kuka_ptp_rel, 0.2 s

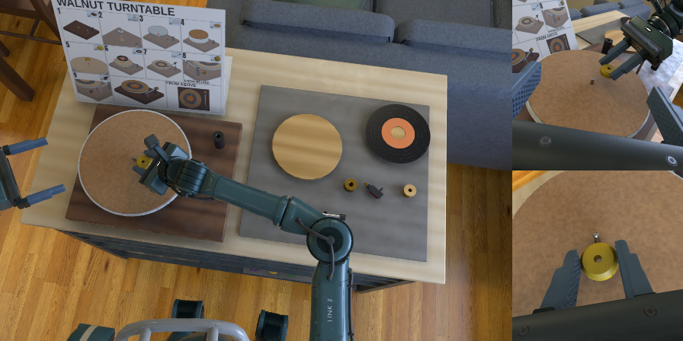R joints 101 -1 -96 76 -88 37 14, 506 231 138, 29 71 -64, 93 -38 0, 36. L joints 67 99 -61 96 -16 60 -74, 440 398 236, 55 -80 -24, -82 -57 0, 108. Torso joints 336. Base. Camera 195 -79 1137, 31 4 -95, 14 -99 0

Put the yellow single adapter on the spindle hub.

R: PTP_REL {A1 -0.48, A2 -1.56, A3 0.27, A4 -2.26, A5 0.48, A6 0.23, A7 -1.07}
R: GRIP(27.5)
L: PTP_REL {A1 -0.01, A2 -0.02, A3 -0.03, A4 -0.06, A5 0.03, A6 0.04, A7 -0.04}
